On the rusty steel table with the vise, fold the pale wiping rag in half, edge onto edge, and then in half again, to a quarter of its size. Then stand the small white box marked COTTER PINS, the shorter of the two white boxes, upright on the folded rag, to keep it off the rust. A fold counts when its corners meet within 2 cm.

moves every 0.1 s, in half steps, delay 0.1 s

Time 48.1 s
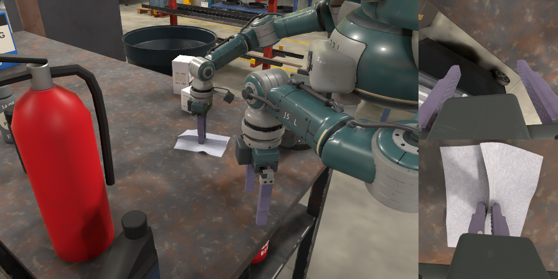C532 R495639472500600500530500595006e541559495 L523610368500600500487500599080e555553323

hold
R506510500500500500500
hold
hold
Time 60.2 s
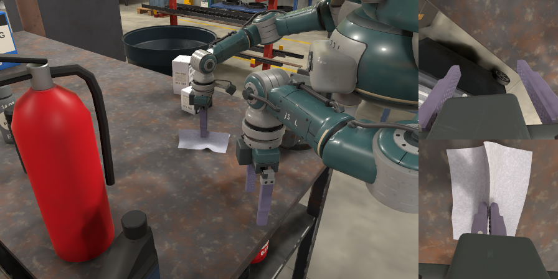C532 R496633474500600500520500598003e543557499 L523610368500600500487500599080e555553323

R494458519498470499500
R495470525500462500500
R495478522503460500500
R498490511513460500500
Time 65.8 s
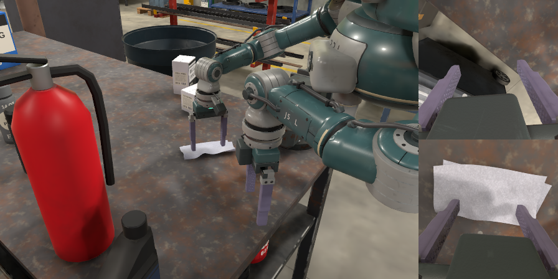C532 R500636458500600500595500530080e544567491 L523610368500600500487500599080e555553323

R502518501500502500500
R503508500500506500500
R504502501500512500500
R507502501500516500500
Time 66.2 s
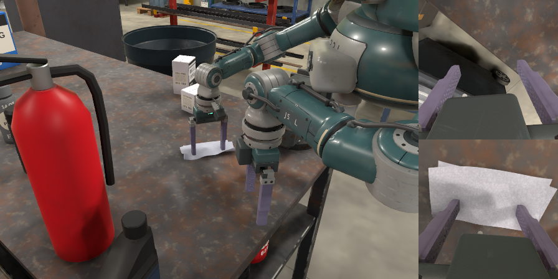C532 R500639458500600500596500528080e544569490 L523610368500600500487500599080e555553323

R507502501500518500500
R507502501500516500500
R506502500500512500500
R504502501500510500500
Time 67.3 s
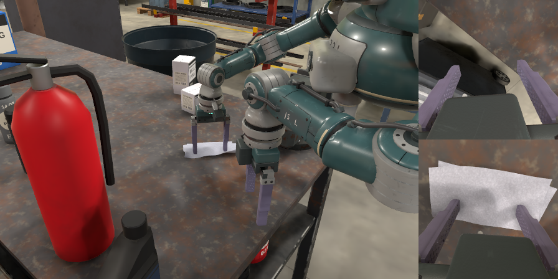C532 R501639458500600500599500515080e545570491 L523610368500600500487500599080e555553323

R503492500500506500500
R503496500500508500500
R503506500
R503510500
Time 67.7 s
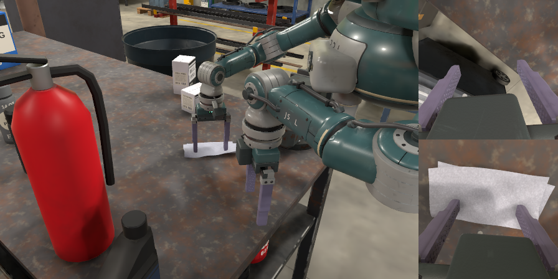C532 R502638458500600500599500512080e545569492 L523610368500600500487500599080e555553323

R507508501
R516504503500500500490
R521502503501500498490
R521502503500500500490
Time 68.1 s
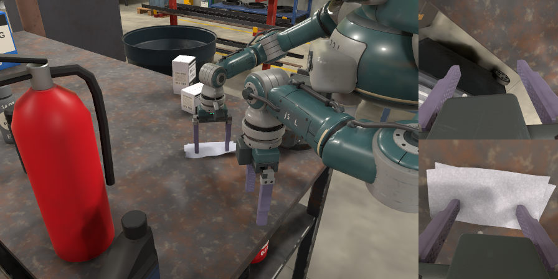C532 R503639458500600500599500511080e546570492 L523610368500600500487500599080e555553323

R521502503
R521500503500500500490
R521502503501500498490
R521502503500500500490
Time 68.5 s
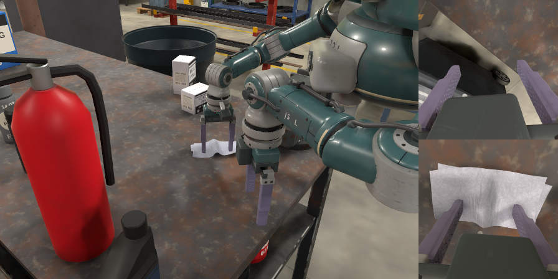C532 R507639459500600500599500511070e548570495 L523610368500600500487500599080e555553323

R521502503500500500490
R524502502
R523502501500500500490
R521502503500500500490
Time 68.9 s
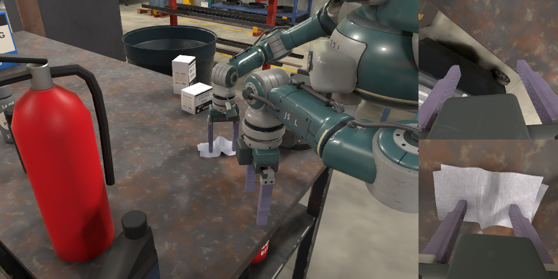C532 R511639459500600500599500511060e551570497 L523610368500600500487500599080e555553323

R521502503500500500490
R520500501498500499490
R514500502498500499490
R506502502500500500490
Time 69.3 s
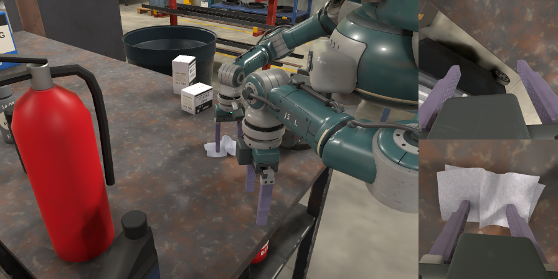C532 R515639459500600500599500511050e553569499 L523610368500600500487500599080e555553323

R500502500500500500490
R498502499500500500490e494494500
R498500499500500500490
R500500500500500500490
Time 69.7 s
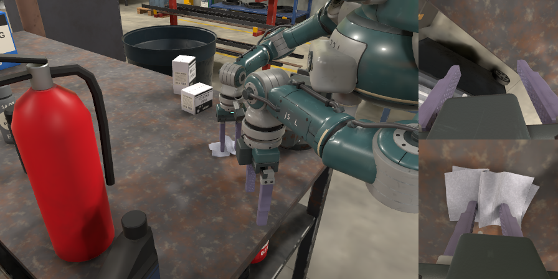C532 R516639460500600500599500511030e553569500 L523610368500600500487500599080e555553323

R501502498500500500490
R500502500500500500490
R500500500500500500491
hold
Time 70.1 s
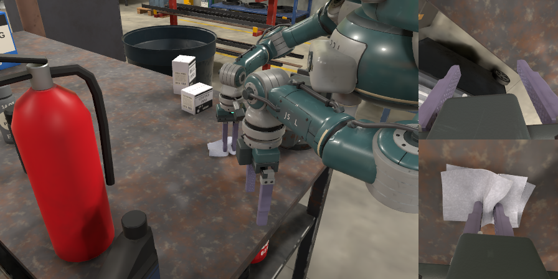C532 R516639460500600500599500511015e553568500 L523610368500600500487500599080e555553323

hold
hold
R496502499500500500526
R490504499
R477502496
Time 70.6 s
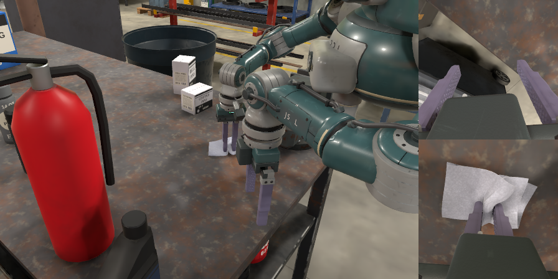C532 R516639460500600500599500511014e552568500 L523610368500600500487500599080e555553323

R464502496
R450502494
R444502494
R443502493
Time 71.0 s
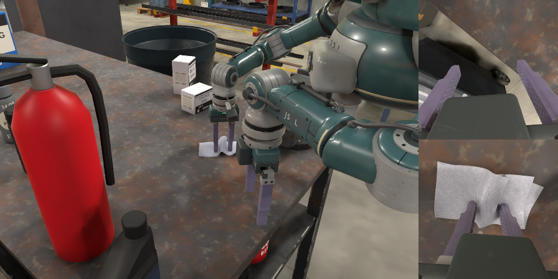C532 R510639459500600500599500511036e549569496 L523610368500600500487500599080e555553323

R446502493
R458502493
R474502496
R494502500
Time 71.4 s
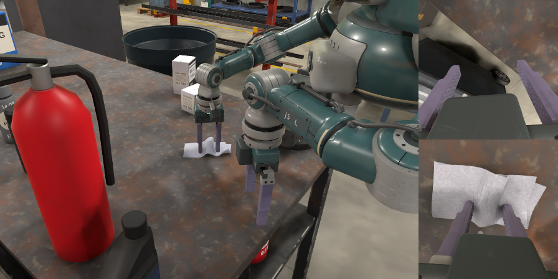C532 R500639458501600500599499511040e544569490 L523610368500600500487500599080e555553323

R509502502502500501530
R519502503
R521502503500500500500
R523502504
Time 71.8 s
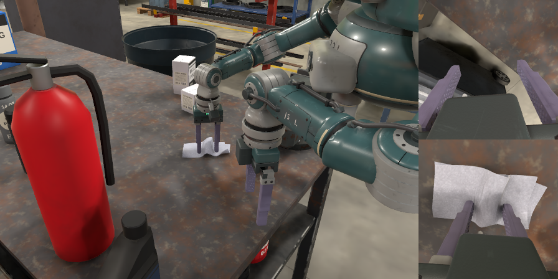C532 R500639458500600500599500511040e544570490 L523610368500600500487500599080e555553323

R523502504
R524502502
R521502503
R514502502
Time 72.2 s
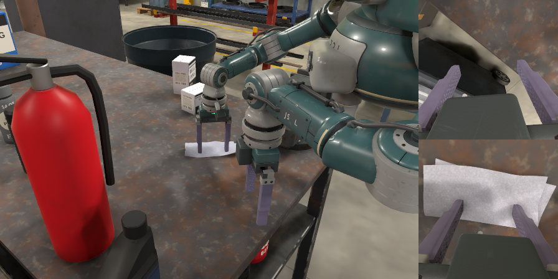C532 R504639458500600500599500511070e547570493 L523610368500600500487500599080e555553323

hold
hold
R490502499
R479502497
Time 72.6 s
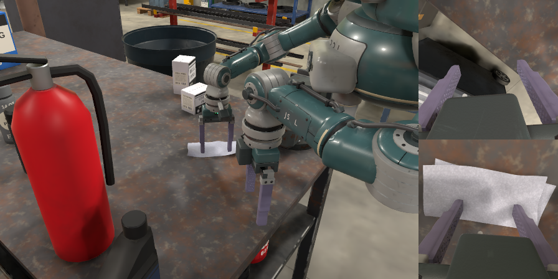C532 R506639458500600500599500511070e547570494 L523610368500600500487500599080e555553323

R464502496
R458502493
R460502495
R469500497
